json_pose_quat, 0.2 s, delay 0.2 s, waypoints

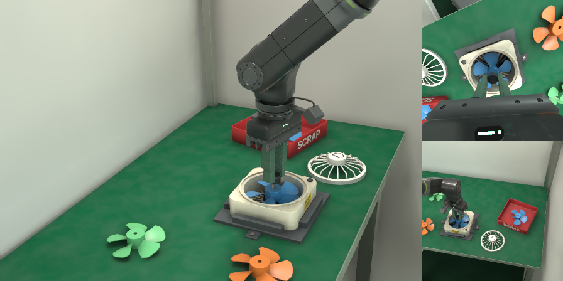R 528 -78 82, 0 0 -100, 24 97 1, 23. Camera 189 752 584, 45 -78 -43, -88 -47 -5
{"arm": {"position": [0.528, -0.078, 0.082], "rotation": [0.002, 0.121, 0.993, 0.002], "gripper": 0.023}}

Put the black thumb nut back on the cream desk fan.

{"arm": {"position": [0.528, -0.078, 0.069], "rotation": [0.000, 0.124, 0.992, 0.002], "gripper": 0.000}}
